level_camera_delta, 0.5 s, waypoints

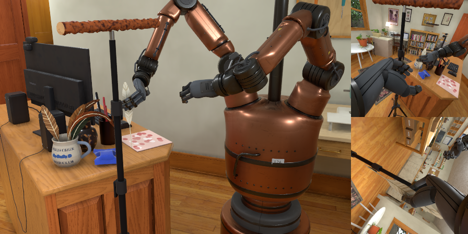R -178 322 1163, -71 54 -46, 57 5 -82, 0, tips 13 33 104, 17 45 105, 4 42 105, -11 40 103. L 55 245 1024, -17 52 84, 98 4 18, 40, tips 13 -13 104, 18 -66 105, 3 -65 105, -10 -66 102. Camera 598, 0 30 96, 100 1 0

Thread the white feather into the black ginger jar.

R600500490497458504501t501512495i499492497m500496498r500499499 L455500550500525503501t500500500i500500500m500500500r500500500
